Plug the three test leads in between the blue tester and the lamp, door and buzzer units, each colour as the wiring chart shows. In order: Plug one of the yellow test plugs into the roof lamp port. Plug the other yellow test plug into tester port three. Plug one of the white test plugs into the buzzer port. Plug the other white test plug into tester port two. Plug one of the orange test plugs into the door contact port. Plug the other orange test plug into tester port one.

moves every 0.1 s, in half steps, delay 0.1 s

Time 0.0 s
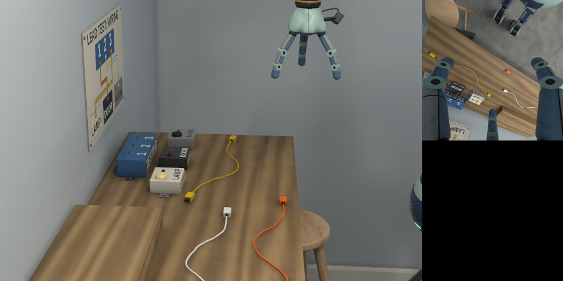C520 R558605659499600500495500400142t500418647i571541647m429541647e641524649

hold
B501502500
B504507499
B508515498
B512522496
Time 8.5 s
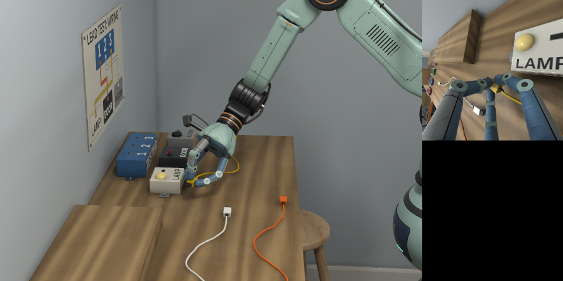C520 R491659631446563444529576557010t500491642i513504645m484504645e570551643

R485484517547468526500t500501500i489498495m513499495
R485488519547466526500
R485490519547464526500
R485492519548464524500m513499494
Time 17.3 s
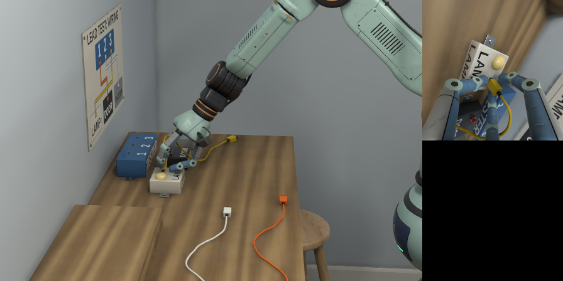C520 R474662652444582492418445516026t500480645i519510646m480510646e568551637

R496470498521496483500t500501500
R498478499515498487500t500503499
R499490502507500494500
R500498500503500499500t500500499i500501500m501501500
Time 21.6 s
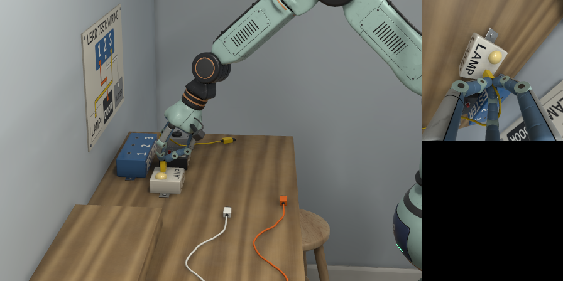C520 R473655652454589503412454507009t500487646i510506645m489506646e570549633

R539432496503498495500t500487501i513507501m487508501
R556426497508494488500t500494500i506503500m493504500
R576446506515488472500t500490500i509505500m491505500
R583472525521482459500t500495500i505503500m495503500
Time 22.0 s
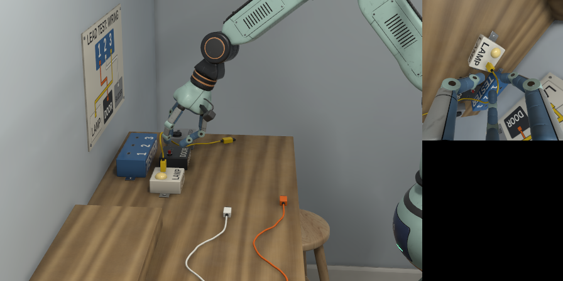C520 R481643652457590505410457504035t500474647i522512647m478513647e578541631

R561502559524480454500t500495500i505503500m495503500
R539524588523480449500
R524536601521480450500
R520540606519480449500
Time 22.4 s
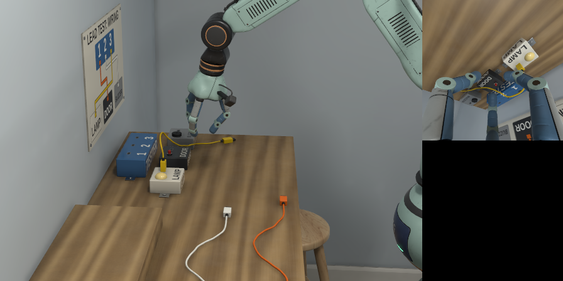C520 R496642663486598516402488486048t500468647i528516647m472516646e578542632

R519542608517480448500
R518542605514480449500
R518542605513480449500
R519542608511480448500
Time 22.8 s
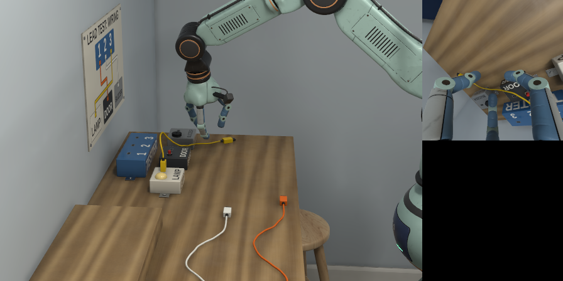C520 R500650686519594528408527472050t500467647i528516647m471517646e563558642

R520542606510482450500
R517540598509484451500
R515536586507486457500
R514532570505490465500
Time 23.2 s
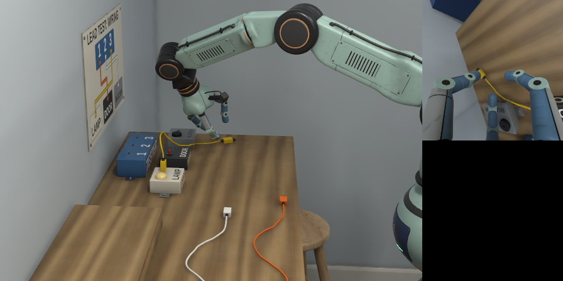C520 R505658711550577539432563463050t500467647i528516647m471517646e550591655

R511524553504492473500
R508518535504494482500
R504510515502498490500
hold
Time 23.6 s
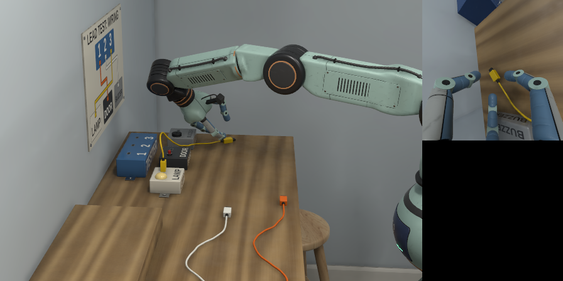C520 R507662721560568542444573461050t500467647i528516647m471517646e548607658

hold
hold
R506506507503496497500t500509500i493496500m507496500
R511512514504494495500t500502499i497499499m502499499
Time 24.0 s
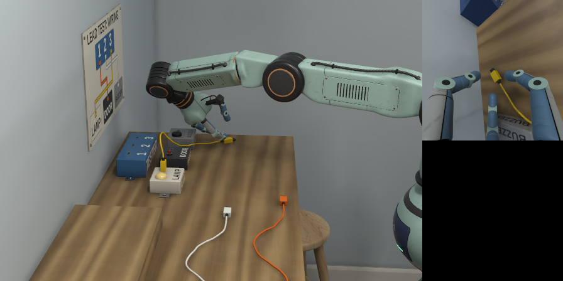C520 R508663722561567543446575461050t500467647i528516647m471517646e547609658

R516516518505492494500t500506498i493496498m507496498
R515518520505492494500t500505500i496498500m504498500
R513522515505494494500t500503501i497498501m503499501
R510526511504496495500t500502501i498499501m502499501
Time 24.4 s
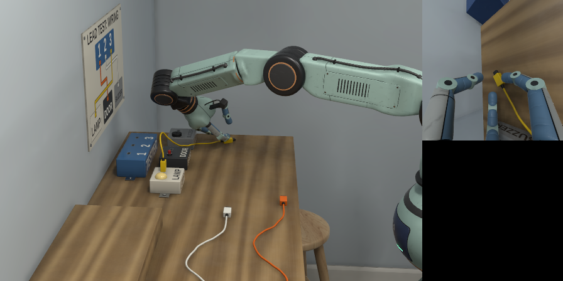C520 R510665725561562548451578461036t500474646i522513645m477513645e548607659

R507524508t500503500i497498500m503498500
R504520502t500503499i497498499m503498499
R502512501t500507498i493496497m507496497
R500506500t500504500i497498500m503498500
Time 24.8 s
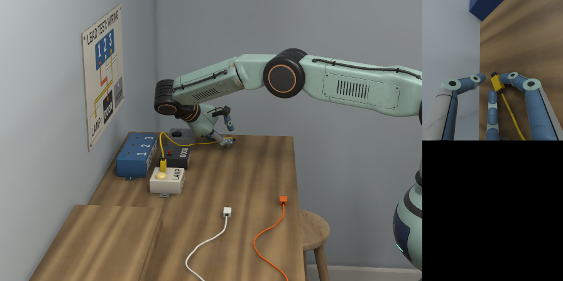C520 R512671727562560551453580462030t500477646i519511646m480512646e548608659

R500504500i498499501
R500504500t500502501i498499502m505497502
R500506500t500504501i503502501m504499502
Rm498503501
